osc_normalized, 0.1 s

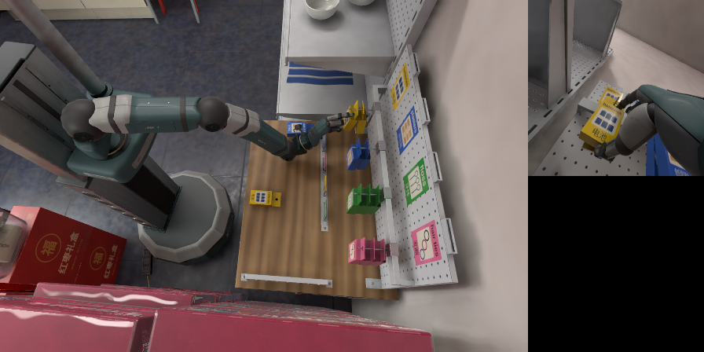R 778 279 172, 90 43 -3, 8 -10 99, 52, tips 15 1 124, 15 92 126, 7 45 64. Base. Camera 679 -317 981, -16 38 -91, 97 22 -7

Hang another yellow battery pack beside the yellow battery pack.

[0.000, 0.000, 0.000, 0.000, 0.000, 0.000, -0.15, 0.000, -0.014, 0.000, 0.000, 0.014, -0.002, 0.000, 0.000, 0.000, 0.000, 0.000, 0.000]
